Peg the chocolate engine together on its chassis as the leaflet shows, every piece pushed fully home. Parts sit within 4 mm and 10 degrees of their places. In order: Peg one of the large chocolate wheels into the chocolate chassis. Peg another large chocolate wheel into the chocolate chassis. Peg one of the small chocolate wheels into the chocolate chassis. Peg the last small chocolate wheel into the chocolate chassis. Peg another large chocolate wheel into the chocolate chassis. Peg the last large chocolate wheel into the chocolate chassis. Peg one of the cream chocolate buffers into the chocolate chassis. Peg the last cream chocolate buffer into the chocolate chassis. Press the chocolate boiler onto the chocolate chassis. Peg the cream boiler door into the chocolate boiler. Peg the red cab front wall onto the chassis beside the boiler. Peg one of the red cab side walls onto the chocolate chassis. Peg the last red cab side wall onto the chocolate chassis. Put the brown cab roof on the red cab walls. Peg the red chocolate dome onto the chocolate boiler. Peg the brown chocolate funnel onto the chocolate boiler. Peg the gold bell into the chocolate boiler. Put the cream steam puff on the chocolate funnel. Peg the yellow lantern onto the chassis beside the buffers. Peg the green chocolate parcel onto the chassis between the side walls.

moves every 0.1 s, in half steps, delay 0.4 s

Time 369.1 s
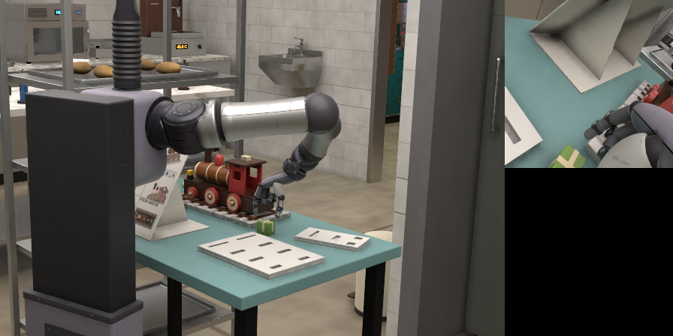C513 R511640730486597478415500553034t513507605i513572606m505536562r491534555e535563665

Rt500499500i499500500m500500501
hold
Rt500503500i500496500
Rt500505500
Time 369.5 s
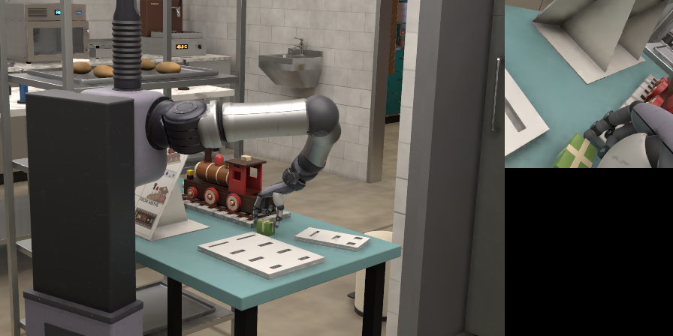C513 R511646730486597478415500553030t513510605i513569606m506537562r491534555e535565668

Ri500495500
Rt500504500i500495500
Rt499500500i500499500
Rt500504499i501495499m500500499
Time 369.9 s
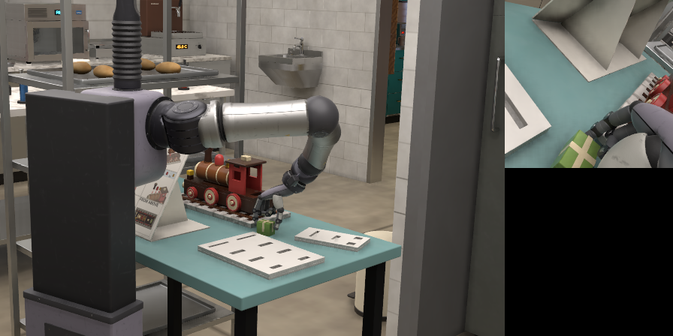C513 R511646730486597478416500553027t513511605i513567606m505536563r491534555e535565668

Rt500509498i501491498m500500497r500500498
Rt501512498i501489498
Rm500500497r500500497
Rt501512498i501489498m500500497
Rr500500498
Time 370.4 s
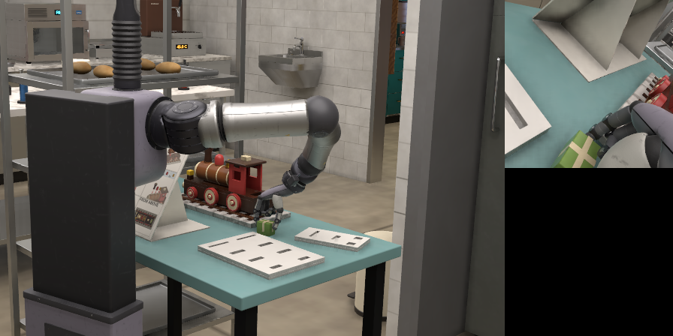C513 R511646730486597478415500553022t513514604i513563605m505537561r491534554e535565668

Rm500500497r500500498
hold
Rm500500497r500500498
hold
Rm500500498r500501498
R498490500
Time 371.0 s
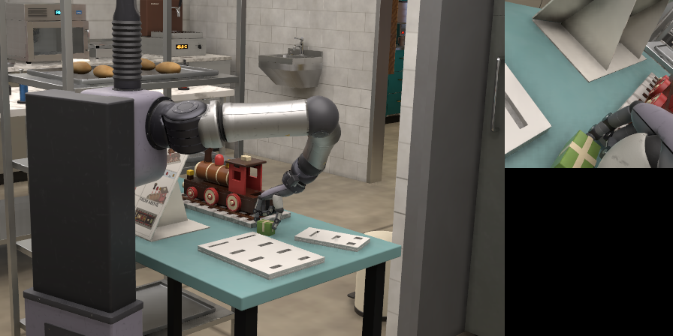C513 R511646730486597478415500553022t513515604i513563605m505537556r491534551e535565668

R498480500500502500500
R497464505500510500500m500501499r500501499
R496450509500522500500
R495440517500544500500e495494446
R494436522500562500500e492496432
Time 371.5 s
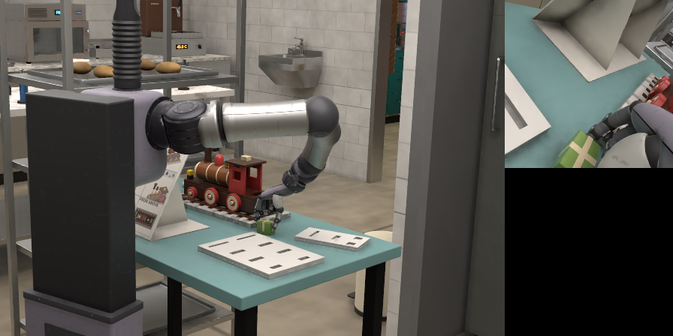C513 R511645731486597478416500554022t513515604i513563605m505537554r491535548e535565667

R495436524500576500500
R495440524500582500500
R493444524502584500500
R493446524502586502500
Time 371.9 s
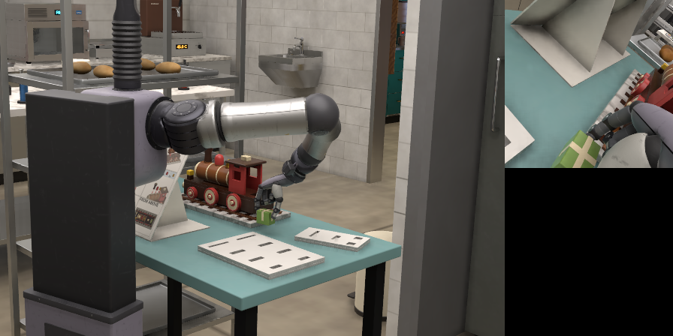C513 R510637733483597481428500569022t513515604i513563605m505538553r491535548e534563660

R493450526502586502500
R492452528502586502500
R492456532502586502500e493498487
R492464538502586500500e500476508
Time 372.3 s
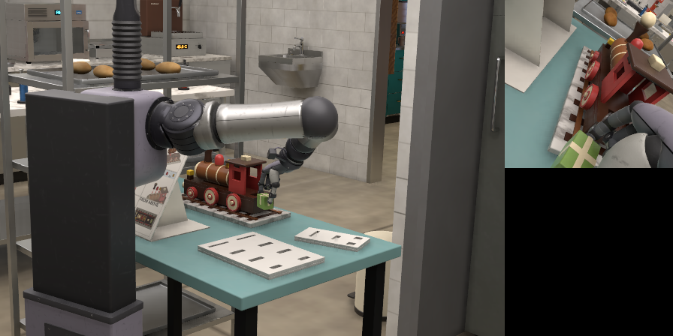C513 R510628737477597491466501594022t513515604i513563605m505538553r491535548e532564649

R493480544502588500500e505454542
R494496552502588500500e509440572
R498504562502588500500
R499506572504582499500
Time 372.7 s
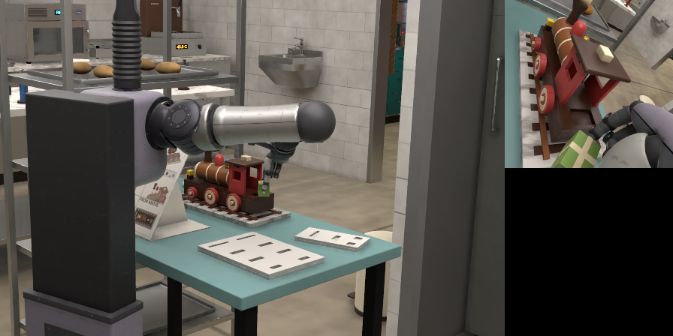C513 R509621742475597503512500599022t513515604i513563605m505538553r491535548e531563645

R494510581504564499500
R486518582504542501500
R477528566504522501500
R475532546
